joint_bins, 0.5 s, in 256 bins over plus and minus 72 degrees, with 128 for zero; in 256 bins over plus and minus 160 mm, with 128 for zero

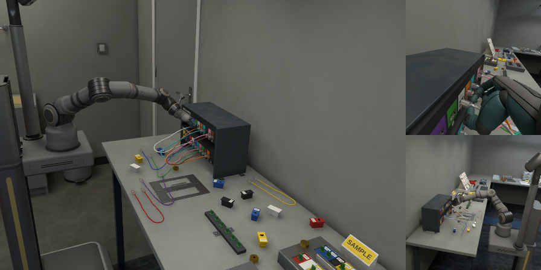R joints 56 57 69 89 68 -67 -33, 631 -197 187, 64 -5 -77, -3 -100 4, 2, tips 13 28 91, 16 47 93, 5 38 53. Torso joints 586. Base. Camera -11 -1476 706, 44 82 -36, 89 -45 5

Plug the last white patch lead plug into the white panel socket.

127 128 128 126 129 127 127 0 128 130 126 128 126 126 128 128 128 128 128 128 128
